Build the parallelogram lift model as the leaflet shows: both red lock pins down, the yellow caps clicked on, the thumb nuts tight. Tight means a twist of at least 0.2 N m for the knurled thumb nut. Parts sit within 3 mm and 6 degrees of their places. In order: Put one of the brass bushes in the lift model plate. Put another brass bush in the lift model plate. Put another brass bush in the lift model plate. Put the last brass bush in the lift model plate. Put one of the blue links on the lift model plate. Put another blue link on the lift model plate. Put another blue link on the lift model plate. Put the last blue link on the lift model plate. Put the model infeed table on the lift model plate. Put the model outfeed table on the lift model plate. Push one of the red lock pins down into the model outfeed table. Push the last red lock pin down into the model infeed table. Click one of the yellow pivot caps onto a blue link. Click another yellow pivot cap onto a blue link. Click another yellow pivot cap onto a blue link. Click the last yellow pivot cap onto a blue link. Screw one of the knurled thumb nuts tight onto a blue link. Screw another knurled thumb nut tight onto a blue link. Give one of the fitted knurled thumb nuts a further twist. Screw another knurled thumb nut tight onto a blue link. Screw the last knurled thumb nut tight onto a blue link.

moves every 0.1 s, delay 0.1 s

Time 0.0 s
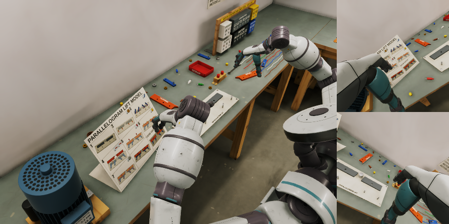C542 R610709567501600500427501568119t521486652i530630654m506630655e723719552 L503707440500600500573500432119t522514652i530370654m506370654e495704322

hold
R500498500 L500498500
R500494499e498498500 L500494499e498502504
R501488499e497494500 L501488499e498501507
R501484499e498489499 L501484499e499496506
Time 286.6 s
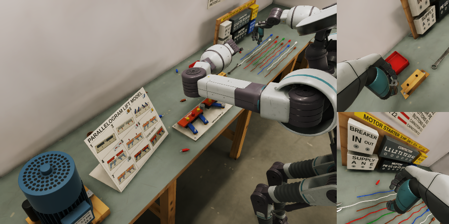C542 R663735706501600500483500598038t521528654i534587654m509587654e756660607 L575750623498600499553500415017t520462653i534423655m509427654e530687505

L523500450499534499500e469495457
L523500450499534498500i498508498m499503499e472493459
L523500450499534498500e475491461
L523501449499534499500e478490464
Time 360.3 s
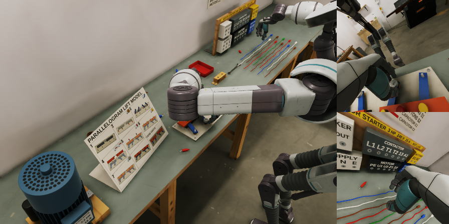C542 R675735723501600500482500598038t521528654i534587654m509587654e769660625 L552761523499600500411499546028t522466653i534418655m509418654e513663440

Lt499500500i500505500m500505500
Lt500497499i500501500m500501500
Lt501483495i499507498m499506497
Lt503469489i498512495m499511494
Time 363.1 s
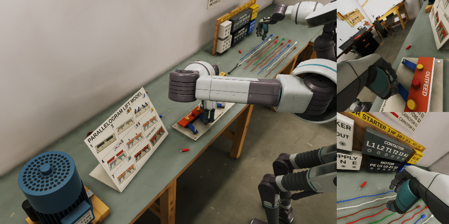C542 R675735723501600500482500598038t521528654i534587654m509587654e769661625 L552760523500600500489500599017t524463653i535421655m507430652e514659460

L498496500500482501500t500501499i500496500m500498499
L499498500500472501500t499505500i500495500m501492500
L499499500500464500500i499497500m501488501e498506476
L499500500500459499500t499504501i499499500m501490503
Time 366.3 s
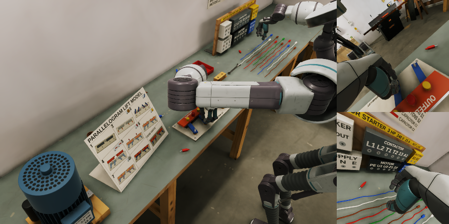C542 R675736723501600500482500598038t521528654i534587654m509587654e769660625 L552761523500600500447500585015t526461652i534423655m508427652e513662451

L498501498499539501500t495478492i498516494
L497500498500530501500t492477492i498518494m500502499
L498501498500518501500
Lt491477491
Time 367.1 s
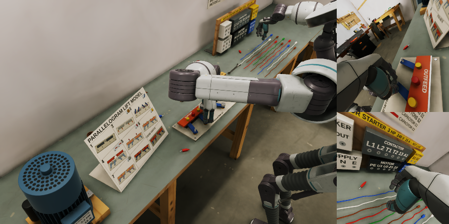C542 R675735723501600500482500598038t521528654i534587654m509587654e769660625 L552761523500600500496500600014t524460652i535423655m508429652e514659461

L497500498t495484495i497513496m501500500
L497499498t498494498i499505498
L497497498t501500500i501500500m499500500
L497494499500499501500t501500500i500499500m500499500
L498494499500491501500t500500499
L499496500500480500500t500501500i500498500m500499500e499500491
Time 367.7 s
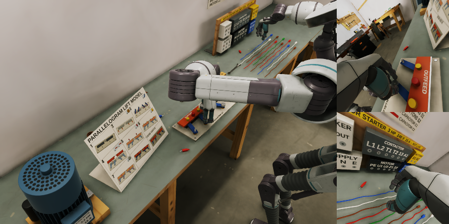C542 R675735723501600500482500598038t521528654i534587654m509587654e769660625 L552760523500600500495500600016t524462652i535422655m507428652e514658460

L499499500500468500500t500503500i500497500m500498500e498503483
L499500501500459500500t499505501i500494500m500493501
L500500500500455500500t498505501i499495500m501492502e498507469
L499500500500456499500i499497500m501493502
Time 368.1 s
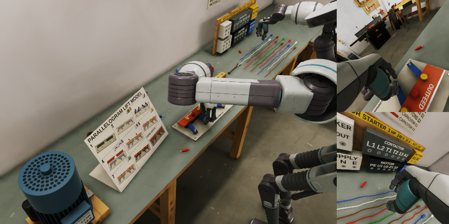C542 R675735723501600500482500598038t521528654i534587654m509587654e769661625 L552759523499600500456500590022t524464652i535419655m507425652e513660454

L499499500501463499500i499500500m501495502
L500501500501471499500m501497501e501505474
L500503500501484500500t499501500
L500505500500494500500
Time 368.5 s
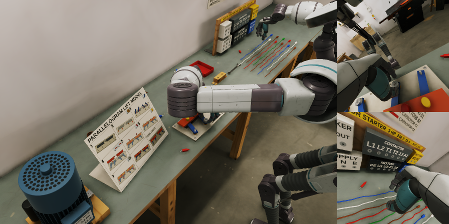C542 R675735723501600500482500598038t521528654i534587654m509587654e769661625 L551759523500600500416500554030t522467653i534416655m509417655e513662442

L500506500
L500504501t500499501i500503500m500502500
L500502500t500496501i500506500m500506500
Lt500495500i500506500
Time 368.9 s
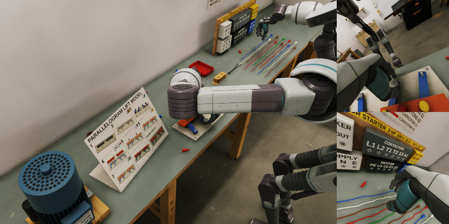C542 R675735723501600500482500598038t521528654i534587654m509587654e769660625 L551761523500600499413500550030t522468653i534417655m509417655e513663441

Lt500494500i500506500m500506500
Lt500495499i500503499m500502499
Lt501483495i499508497m499507497
Lt503472490i498513495m499512494
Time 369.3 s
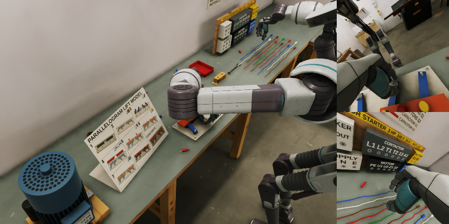C542 R675735723501600500482500598038t521528654i534587654m509587654e769660625 L551761523500600500413500550020t522463654i534423655m509423655e513663441

Lt503471489i498514495
Lt502473490m500512495
hold
Lt502475491m499511495
L501500500500502500500t502476492i497513496m499510496
L501500500500510500500t501477492i497512496
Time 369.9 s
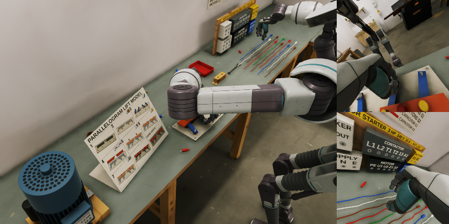C542 R675735723501600500482500598038t521528654i534587654m509587654e769660625 L551761523500600500413500550016t522460653i534424654m509424654e513663441

L501500500500520500500t501478493e499496517
L501501500500532500500t501479493i498511496m500509496
L501501499500541500500t499479493m500507497e501494535
L500500499499546500500t497479493
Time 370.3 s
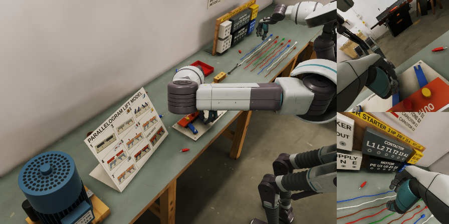C542 R675735723501600500482500598038t521528654i534587654m509587654e769661625 L552761523500600501435500576016t526461653i533423654m508426653e513662447

L499500499499545500500t494479493i498513496e502491531
L499500498499538501500t494479493i498515496
L498500498500529501500t492478492i498516495m501502499
L497500498500517501500
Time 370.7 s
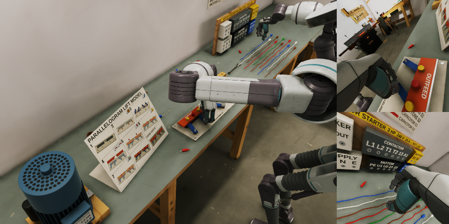C542 R675735723501600500482500598038t521528654i534587654m509587654e769661625 L553761523500600500486500599014t525460653i534421655m508431652e514660459

Lt495480493m501499500
Lt495481493i498515495m501498501
hold
Lt496486496i499511497
L496499498t499495499i499504499m500499500
L496498498t500500501i500499500m500499500
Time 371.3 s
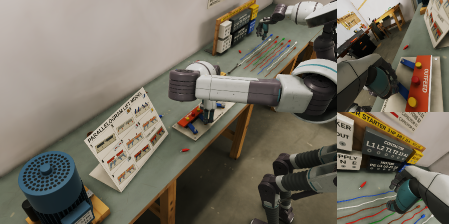C542 R675735723501600500482500598038t521528654i534587654m509587654e769661625 L553761523500600500496500600014t524461653i534421655m508430652e514659461

L496495499t500500499
L497494499500499501500t500499499i500498500m500499500
L498495500500489501500t500499499i500498500m500499500e499496494
L498497500500476500500t500503500i500496500m500498499e499500489
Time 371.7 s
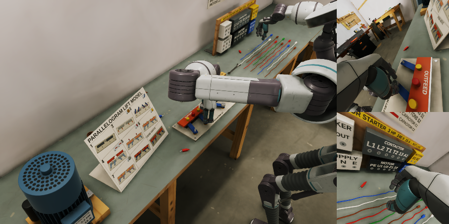C542 R675735723501600500482500598038t521528654i534587654m509587654e769661625 L552759523500600500494500600018t524462653i534420655m508428652e514658460

L499498501500461500500t499505500i500495500m500491500
L499500500500450500500t498505500i500497500m501489501e498509469
L499500500500446500500i500499500m501491502
L499499500501445499500e500508455
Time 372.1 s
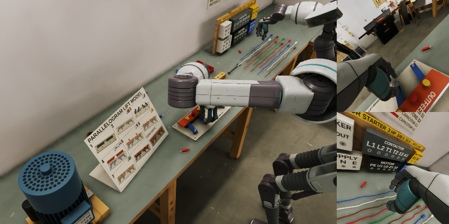C542 R675735723501600500482500598038t521528654i534587654m509587654e769660625 L552759523499600499440500580029t523467653i534415655m508418653e513660453

L500500499501445499500t499501500
L499500500501444499500i500501500m500500501e504504444
L499500500501444500500
L499500500501444500500e510499440
